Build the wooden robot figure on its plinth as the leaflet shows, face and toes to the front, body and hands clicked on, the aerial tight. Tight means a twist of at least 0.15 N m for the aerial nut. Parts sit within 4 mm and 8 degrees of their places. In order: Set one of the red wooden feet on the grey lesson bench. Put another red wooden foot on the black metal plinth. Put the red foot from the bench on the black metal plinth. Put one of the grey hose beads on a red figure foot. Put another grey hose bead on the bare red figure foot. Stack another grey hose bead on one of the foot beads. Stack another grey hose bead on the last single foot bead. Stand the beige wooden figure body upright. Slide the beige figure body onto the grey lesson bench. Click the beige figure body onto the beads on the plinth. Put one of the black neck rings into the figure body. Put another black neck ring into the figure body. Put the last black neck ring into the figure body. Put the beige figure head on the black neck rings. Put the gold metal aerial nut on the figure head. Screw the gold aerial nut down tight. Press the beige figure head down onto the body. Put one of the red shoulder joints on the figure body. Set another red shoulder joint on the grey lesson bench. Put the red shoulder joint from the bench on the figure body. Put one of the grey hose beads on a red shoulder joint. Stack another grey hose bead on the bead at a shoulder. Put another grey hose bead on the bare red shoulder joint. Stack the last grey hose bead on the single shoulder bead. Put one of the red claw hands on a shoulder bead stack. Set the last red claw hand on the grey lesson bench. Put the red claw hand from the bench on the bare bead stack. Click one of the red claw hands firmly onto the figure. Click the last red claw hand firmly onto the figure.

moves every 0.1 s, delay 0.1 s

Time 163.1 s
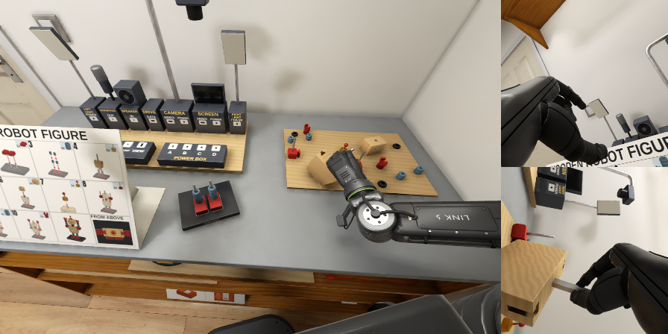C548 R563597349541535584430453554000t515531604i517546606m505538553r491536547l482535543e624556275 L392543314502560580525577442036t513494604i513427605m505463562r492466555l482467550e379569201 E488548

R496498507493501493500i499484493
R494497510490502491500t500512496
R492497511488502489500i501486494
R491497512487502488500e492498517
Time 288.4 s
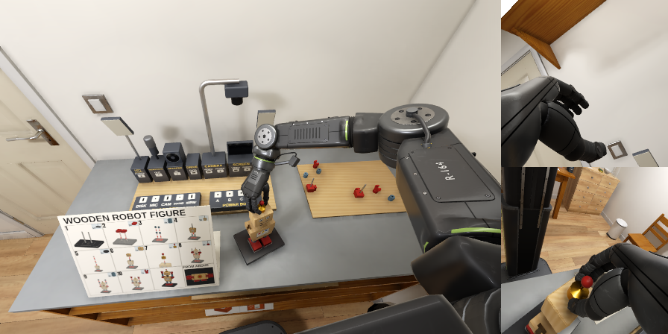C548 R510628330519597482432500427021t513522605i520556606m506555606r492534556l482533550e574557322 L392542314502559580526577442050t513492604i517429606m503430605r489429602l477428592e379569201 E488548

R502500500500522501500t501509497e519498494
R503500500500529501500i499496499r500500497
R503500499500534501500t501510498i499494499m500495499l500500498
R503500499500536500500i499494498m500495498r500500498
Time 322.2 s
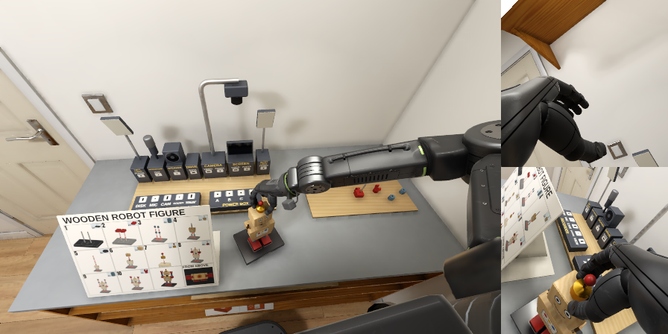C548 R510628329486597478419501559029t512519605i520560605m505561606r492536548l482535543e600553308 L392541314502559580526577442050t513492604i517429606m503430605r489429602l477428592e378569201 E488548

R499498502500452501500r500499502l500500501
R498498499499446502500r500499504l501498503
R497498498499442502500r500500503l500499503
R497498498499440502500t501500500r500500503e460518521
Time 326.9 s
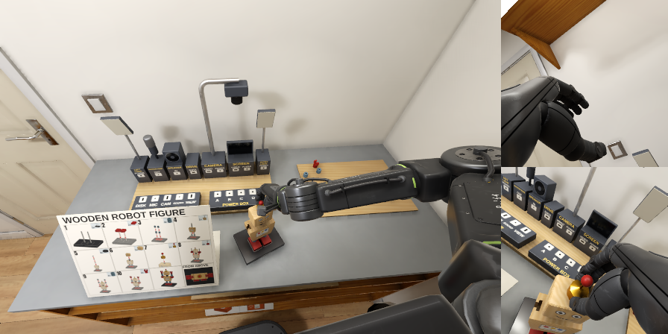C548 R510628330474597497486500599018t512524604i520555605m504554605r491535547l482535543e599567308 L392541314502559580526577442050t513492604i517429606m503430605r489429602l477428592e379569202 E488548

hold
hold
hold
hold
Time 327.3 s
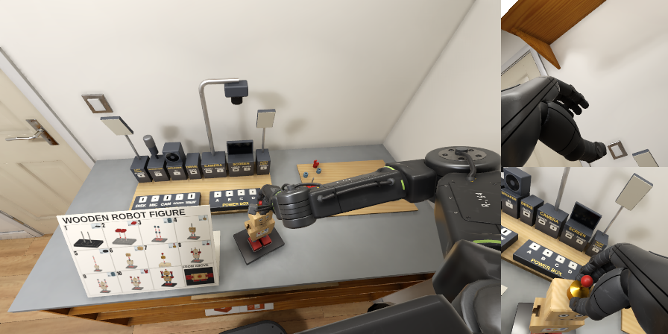C548 R510628330474597501502500600018t512524604i520555605m504554605r491535547l482535543e596569309 L392541314502559580526577442050t513492604i517429606m503430605r489429602l477428592e379569202 E488548

Rt501506499i500496499m500497499
R501499499500498500500t499500500i500500501m500500501
R501498500500490500500t500499500i500501500m500501500
R501499500500480500500t500499500i500502500m500502500
R501499501500465500500t500498499i500502499m500502499
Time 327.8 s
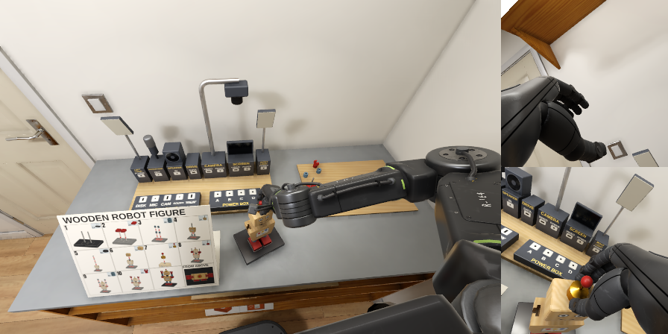C548 R510628330474597500499500600021t512522605i520556606m504555606r491535547l482535543e596569309 L392541314502559580526577442050t513492604i517429606m503430605r489429602l477428592e379569202 E488548

R501499501500452500500t500498500i500503500m500503500e521473489
R501499500500444500500t500497500i500503500m500503500
R500498500500442501500t500498500
R499497501500447502500
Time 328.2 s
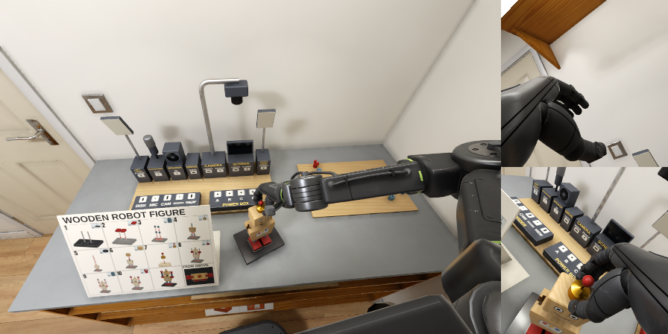C548 R510628330479597488453501589026t512520604i520559606m504558605r491535547l482535543e602561306 L392541314502559580526577442050t513492604i517429606m503430605r489429602l477428592e378569202 E488548

R499497503500454502500e483460516 Le500499502
R499497505500459501500e485483513
R499498504501457500500
R498498501500450501500r500500501l500500501
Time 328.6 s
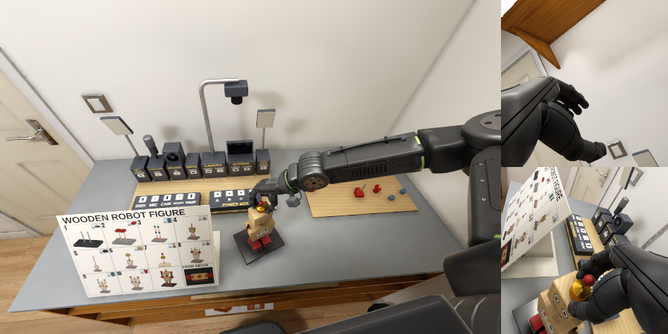C548 R510628330488597477413501550028t512519604i520560606m504560605r491535547l482535543e599550309 L392541314502559580526577442050t513492604i517429606m503430605r489429602l477428592e379569202 E488548

R498497498499444502500t501500500m501501500r500499503l500499503
R497497498499440502500r500498506l500498505
R497498498499439502500l500499503e458516522
R496499497499440501500e450508524
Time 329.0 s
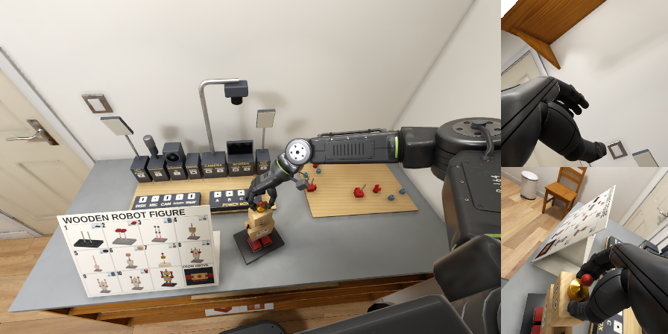C548 R510628330503597475400501493029t512519604i520560606m505560605r492534550l482534545e592558314 L392541314502559580526577442050t513492604i517429606m503430605r489429602l477428592e378570202 E488548

R497499497499447501500r500500502l501500501e452501521
R498499497500457500500r500500502
R500500498500472500500l500500501e472495510
Rr500500502l500500501
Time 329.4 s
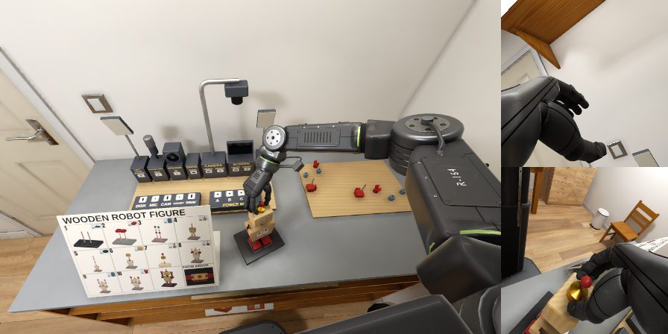C548 R510627330515597480423499436029t512519604i520560606m505560605r492533554l482533548e579560320 L392541314502559580526577442050t513492604i517429606m503430605r489429602l477428592e379570201 E488548

R502500499l500500501
Rl500500501
Rl500500501
hold
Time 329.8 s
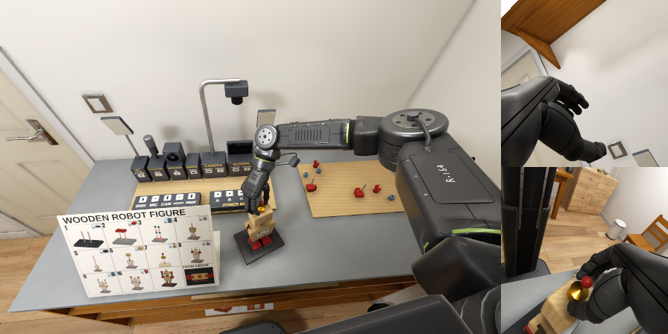C548 R510628330518597482431499427029t512519604i520560606m505560605r492533556l482533549e574559322 L392541314502559580526577442050t513492604i517429606m503430605r489429602l477428592e379570201 E488548

Rt500503501i500494500m500495500l501500501
Rt500504501
Rt500504500i500494500m500495500
Rt500506500i500495500m500495500
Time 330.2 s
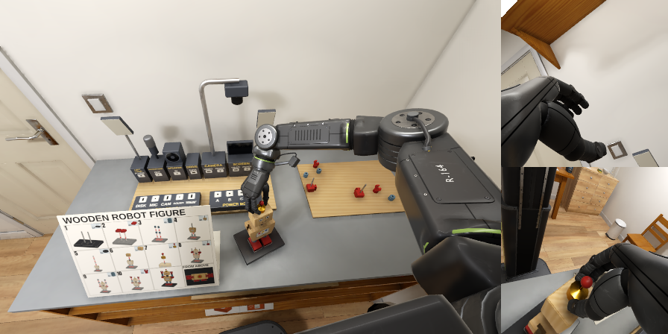C548 R510628330518597482431499427022t513521605i520556606m505556605r492533556l482533550e574559322 L392541314502559580526577442050t513492604i517429606m503430605r489429602l477428592e379570201 E488548

Rt500501500i500499500m500495500
Rt500503499i499496499m500499499
Rt501509497i499494498m500497498r500501499l500500499
Rt501514496i499492497m500495497r500500497l500500498
Rt502515496i499491498m500494498
Ri499491497l500500498
R502499499500502500500r500500498l501500498
R502499500500508500500r500500498
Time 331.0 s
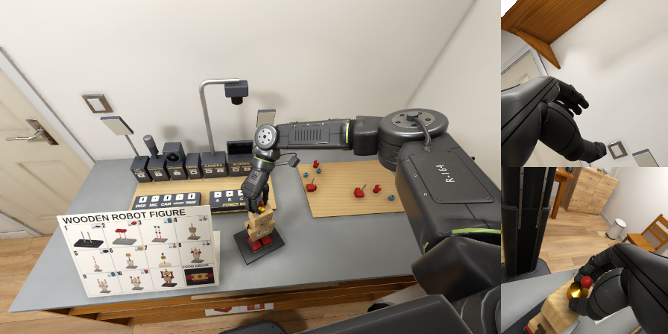C548 R510628330518597482431499427018t512523604i521554606m506554605r492533553l482533548e574559322 L392541314502559580526577442050t513492604i517429606m503430605r489429602l477428592e379570201 E488548

R502499500500517500500r500500498l500500498
R503499500500527500500
R503500500500535500500r500500498l500500498e530497489
R503500500500540500500
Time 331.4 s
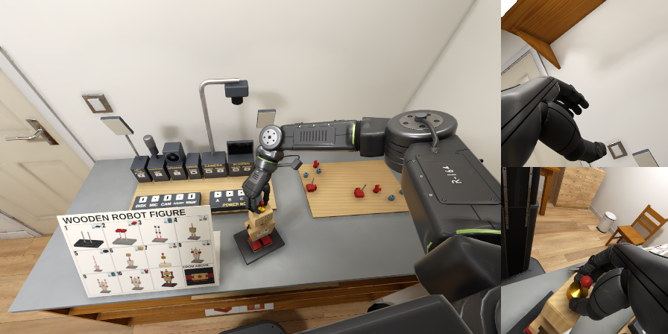C548 R510628330516597479421500439018t512523604i521554606m506554605r492533551l482533545e579559320 L392541314502559580526577442050t513492604i517429606m503430605r489429602l477428592e379570201 E488548

R504500500500542500500
R504500499500543500500r500501498l500501499e531489485
R504500499500543501500
R504500499500543501500
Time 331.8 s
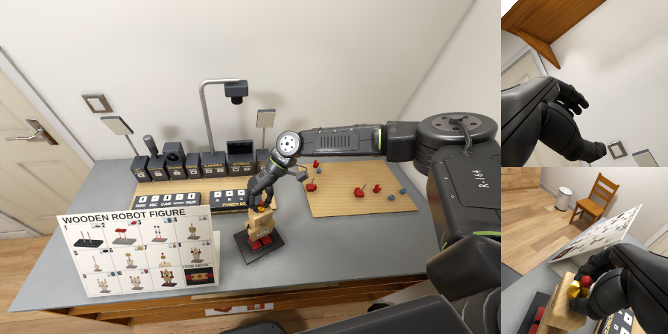C548 R510628330506597475402500480018t512523604i521554605m506554605r492533549l482534544e589556316 L392541314502559580526577442050t513492604i517429606m503430605r489429602l477428592e379569202 E488548

R504500499500542500500
R504500498500541500500e514478491
R503500497500539500500e513490491
R502500496500539501500e519510486 Le500500501
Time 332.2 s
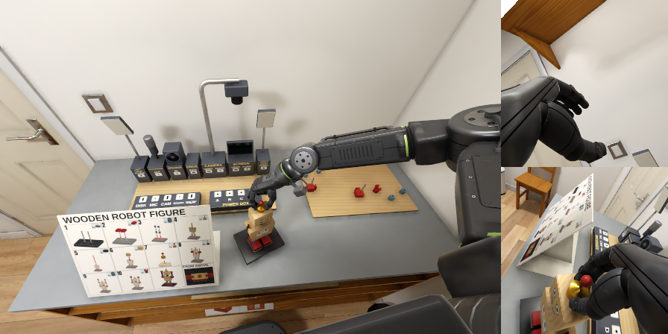C548 R510628331494597475404501528018t512524604i521554606m506554605r492534548l482534543e596550312 L392541314502559580526577442050t513492604i517429606m503430605r489429602l477428592e379569202 E488548

R502500496500540501500
R502500497500542501500t504512496m499493497r500501499l500501499
R502500497501543501500
R502500498501544501500
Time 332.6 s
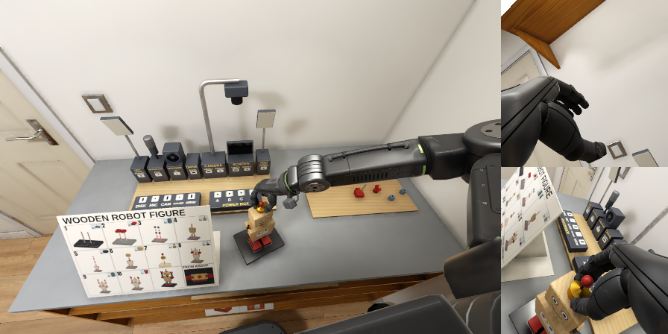C548 R510628329484597480426501567017t511524604i521554605m505555605r492534548l482535543e602555307 L392542314502560580526577442050t513492604i517429606m503430605r489429602l477428592e379570201 E488548

R502499498502544501500
R501499498501543501500t504512497r499501500e488524505
R501499498501541500500e480517512 Le499496499
R500499498501535500500
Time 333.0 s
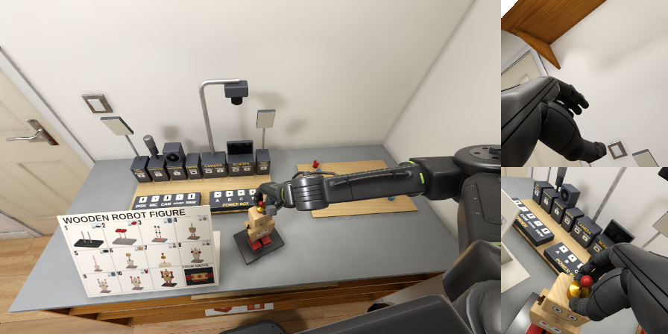C548 R510628330476597491466500594018t513523604i521554605m505553605r492535547l482535543e602565306 L392541314502559580526577442050t513492604i517429606m503430605r489429602l477428592e379570202 E488548

R500499498501528500500
R500499498501517500500
Rt503514496m501496498
hold
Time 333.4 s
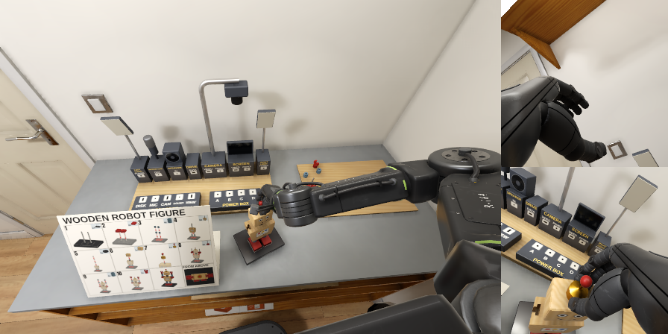C548 R510628330474597500500500600018t513523604i521554605m505553605r491536547l482535543e596569309 L392541314502559580526577442050t513492604i517429606m503430605r489429602l477428592e379569201 E488548

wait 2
Rt502513497i497491498
Rt501506499i499496499m500498499
R501498499500498500500t500499500i501500500m499500500
R501498499500490500500i501501500m500501500e507491498
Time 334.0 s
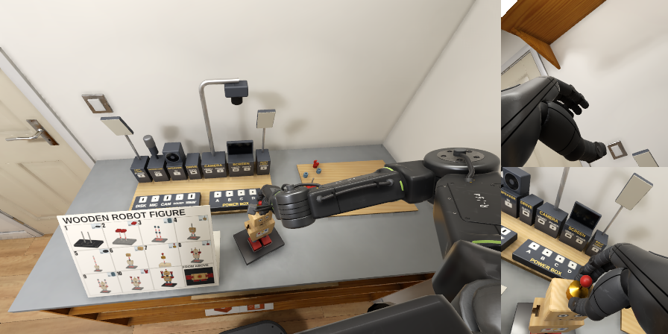C548 R510628330474597501502500600018t513523604i520554606m506554605r491536547l482535543e595570309 L392541314502559580526577442050t513492604i517429606m503430605r489429602l477428592e379569201 E488548

R501498500500480500500t500499500i500502500m500502500
R501499501500465500500t500498500i500502500m501503500
R501499501500452500500t500497500i500503500m500504500
R501499500499444500500t500497500e516467493
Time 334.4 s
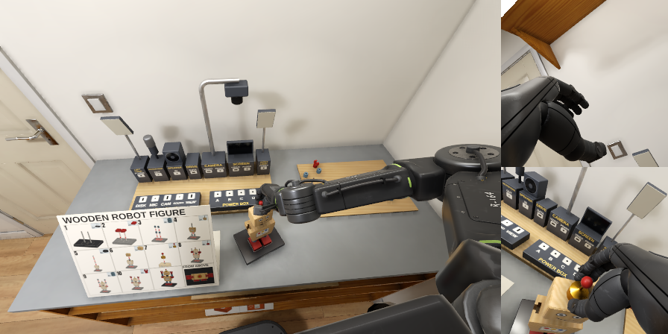C548 R510628330475597496483500599023t513521604i521557606m505556605r491536547l482535543e599566308 L392541314502559580526577442050t513492604i517429606m503430605r489429602l477428592e379569201 E488548

R500498500499442501500t500499500i500502500m500502500
R499497502500447502500i499502499r500498502l500499501
R499497503500454502500e483461515 Le500499501
R499497505501459501500r500498502e486484512
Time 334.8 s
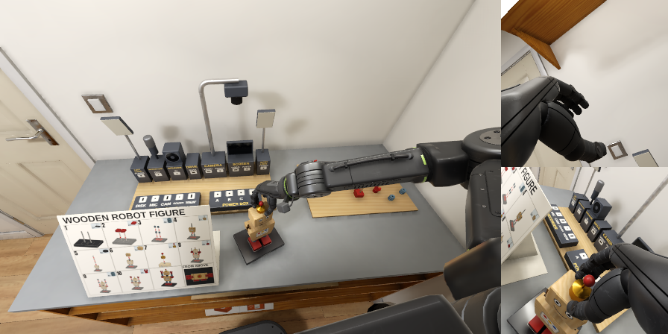C548 R510628329484597480428502569028t513519604i521559606m506559605r491535548l482535543e601555307 L392541314502559580526578442050t513492604i517429606m503430605r489429602l477428592e378569202 E488548

R499498504501456501500r500500502l501498502
R498499501500450501500r500501504l501499504
R498498499499444502500m500501500
R497497498499441502500r500499503l500500502
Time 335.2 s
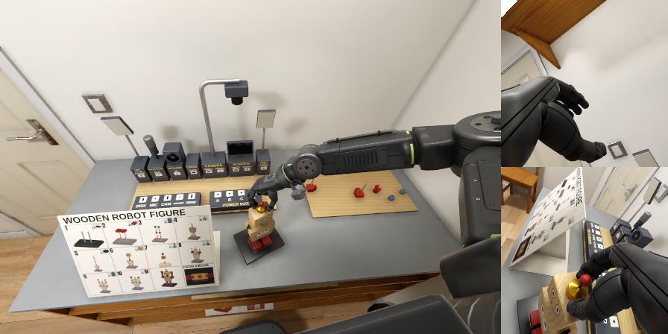C548 R510628331495597476403502526028t513519604i521560605m506559605r491534551l482533545e597554311 L392542314502559580526577442050t513492604i517429606m503430605r489429602l477428592e379569201 E488548

R497498498499440502500r500499502l500500501e457515523
R496499497499440501500i499500500r500500502l500500501e450507524
R497499497499447501500l500500501e452502521
R498499497500457500500l500500501e457497517
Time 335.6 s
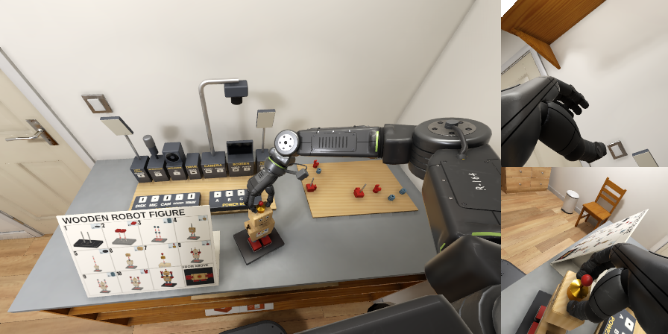C548 R510628330510597477408500460029t513519604i520560605m506560605r491533554l482533548e585559317 L392541314502560580526577442050t513492604i517429606m503430605r489429602l477428592e378569201 E488548

R500500498500472500500r500500501l500500501
Rl501500501
R502500499
hold
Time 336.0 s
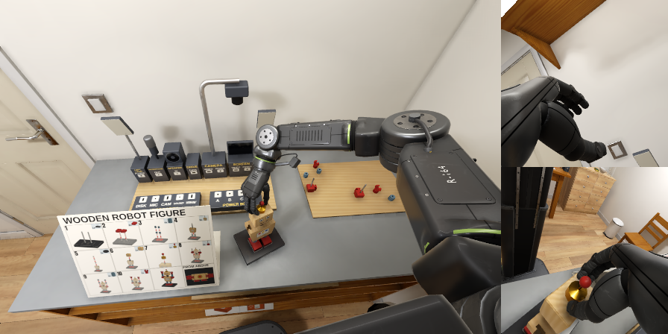C548 R510628330518597482431499428029t513519604i520560605m506560605r491534555l482533549e575559322 L392542314502559580526577442050t513492604i517429606m503430605r489429602l477428592e379569201 E488548

Rl500500501
hold
Rt500504500i500497500m500496500
Rt500505500i500496500
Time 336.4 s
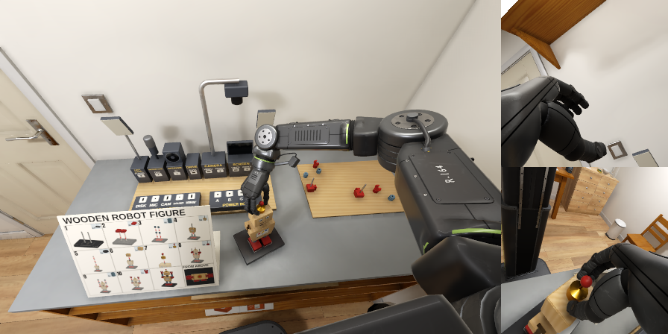C548 R509628330518597482431499427029t513519604i520560605m506560605r491534556l482533550e574559322 L392542314502559580526577442050t513492604i517429606m503430605r489429602l477428592e379569201 E488548

Rm500496500
Rt500504500i500497500m500496500
Rt500499500i500501500m500496500
Rm500496500
Rt500504499i500499500m500499500
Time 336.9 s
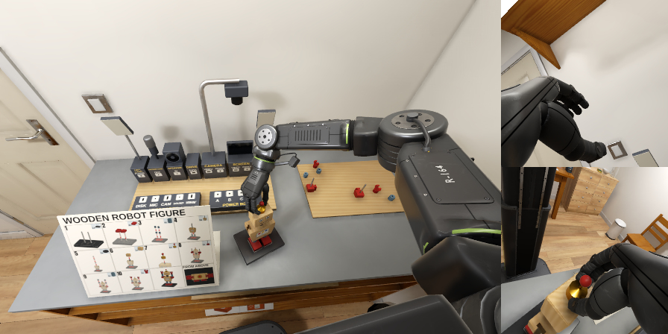C548 R509628330518597482431499427022t513522605i520558605m506555605r491534556l482533550e574559322 L392542314502559580526577442050t513492604i517429606m503430605r489429602l477428592e379569201 E488548

Rt500510498i500496500m499498499r500500498l500500498
Rt500507499i500497500
Ri500497499r500500497l501500498
R502499499500502500500t501507499i499496499m500497499l501500498
R502499499500508500500t501508498i499495499m500496499r500500498
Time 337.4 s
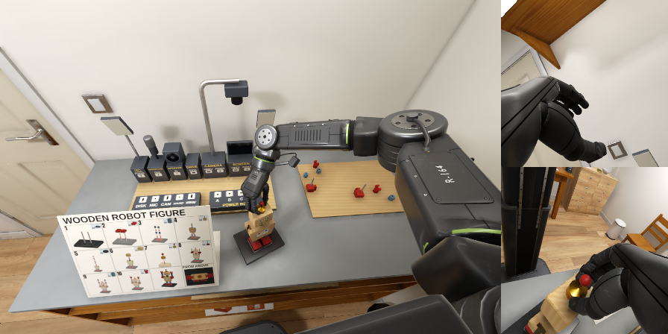C548 R509628330518597482431499427019t513524605i520557605m505554605r491534553l482533548e574559322 L392542314502559580526577442050t513492604i517429606m503430605r489429602l477428592e379569201 E488548

R502500499500517500500r500500498l500500498
R502500500500528500500t501510497i500494498m500495498r500500498l500500498e522496493
R503500500500536500500m500495498r500500498
R504500500500540500500i499494499r500500498l500501498
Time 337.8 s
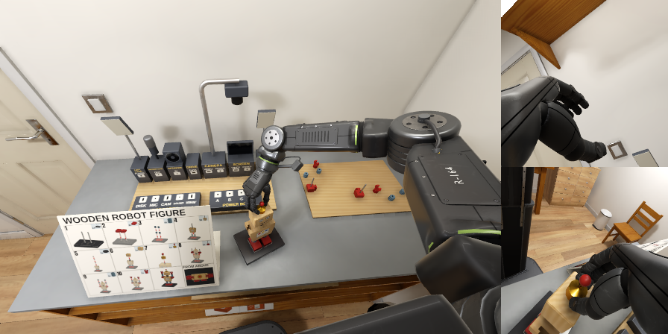C548 R510628330515597479418500443018t512524604i520556605m505553605r492534551l482533546e579559320 L392541314502559580526577442050t513492604i517429606m503430605r489429602l477428592e379569201 E488548

R503500499500541500500t501512497i499494499m500495498r500501498
R503500499500542500500t502513497i499493499m500494498r500501498l500501498
R503500499500542501500t502513496i499493498e528488485
R503500499500542501500r500501499l500501499
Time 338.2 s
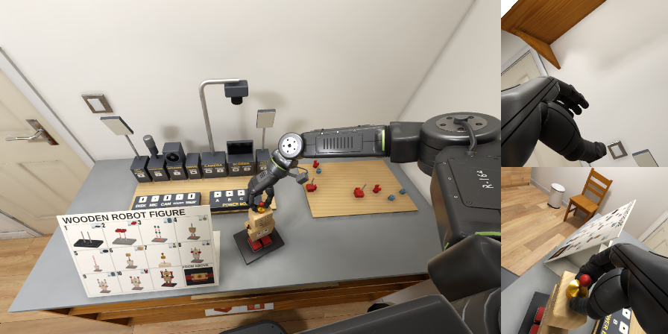C548 R510628330504597474401501487017t512524604i520555605m505553605r492534548l482534544e589557316 L392541314502559580526577442050t513492604i517429606m503430605r489429602l477428592e379569201 E488548

R503500499501542500500r500501499
R503500498500541500500e512478492
R502500497500539500500e514488491
R502500496499539501500e519512486 Le499500500
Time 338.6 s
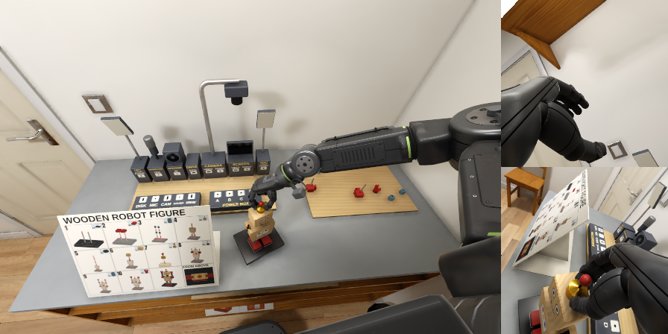C548 R510628331493597476406501534017t512525604i520556605m505553605r492535547l482535543e596550312 L392542314502559580526577442050t513492604i517429606m503430605r489429602l477428592e379569201 E488548

R501500496500540501500
R502500498500542501500
R502500499501543501500
R502500500501544501500
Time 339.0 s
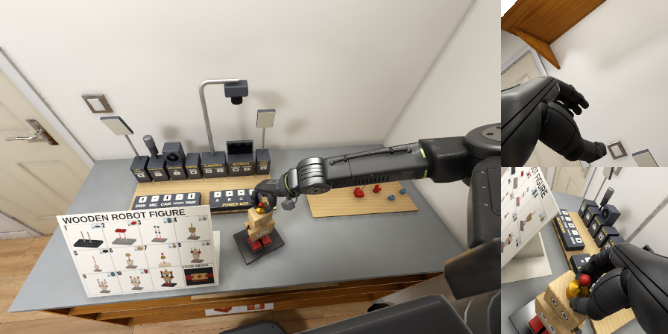C548 R510628329482597481429501571017t512524604i520555605m505553605r492535547l482535543e602555307 L392541314502559580526577442050t513492604i517429606m503430605r489429602l477428592e378569201 E488548

R501500500501544500500
R501500500501544500500e487524506
R500499499501542500500e479517513
R501500498501536500500
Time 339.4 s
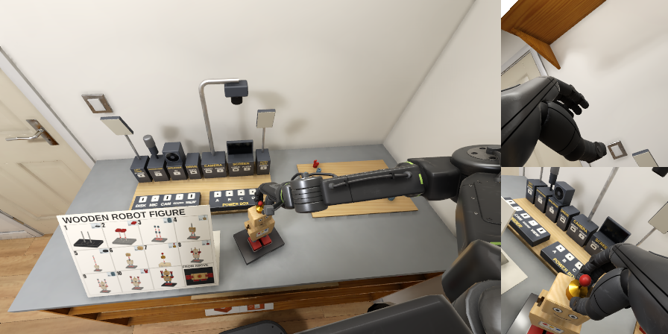C548 R510628330475597492471501596017t512524604i520555605m505553605r492535547l482535543e602565306 L392541314502559580526577442050t513492604i517429606m503430605r489429602l477428592e378569202 E488548

R501499498501528500500
R501500498501517499500t504513497r500501499
hold
hold
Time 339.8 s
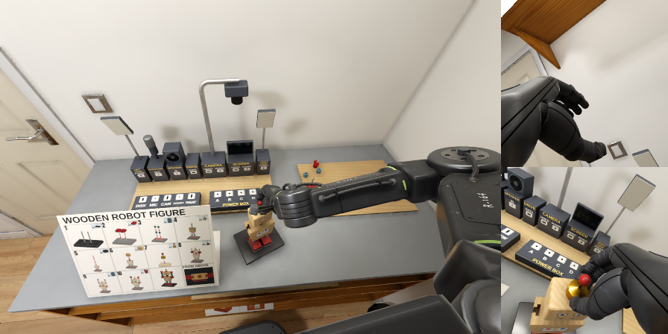C548 R510628329474596500500500600017t513524604i520556605m505553605r492536547l482535543e596569309 L392541314502559580526577442050t513492604i517429606m503430605r489429602l477428592e379569201 E488548

hold
hold
Rt501512496
R501499500t501506498i499496499m500497499
R501498500500498500500t500499500i500501500m500501500
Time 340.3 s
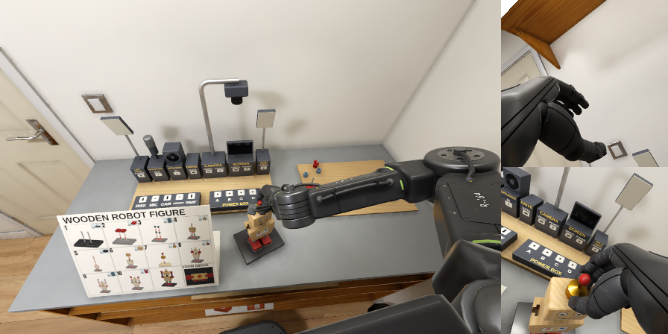C548 R510628330474597501502500600017t513524604i520556605m505553605r492536547l482535543e595569310 L392541314502559580526577442050t513492604i517429606m503430605r489429602l477428592e379569201 E488548

R501498500500490500500
R501498500500480500500t500499500i500502500m500502500e515487493
R501499500500465500500t500498500i500502500m500502500
R501499501499453500500t500497500i500503500m500504500
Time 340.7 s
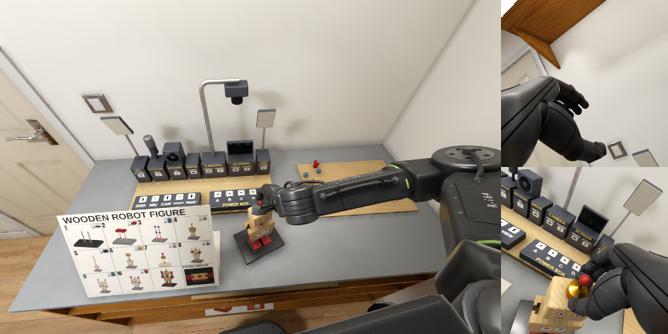C548 R510628330475597497488500599022t513522605i520558605m505555605r492536547l482535543e597568308 L392541314502559580526577442050t513492604i517429606m503430605r489429602l477428592e379569201 E488548

R501499500499444500500t500497500m500504500e516468493
R500498501499442501500i500501500
R499497502500446502500t500498500i500499500r500499503l501498502e490454512 Le500500501
R499497503500454502500t500499500i500499500m500501500e482459516 Le500500502
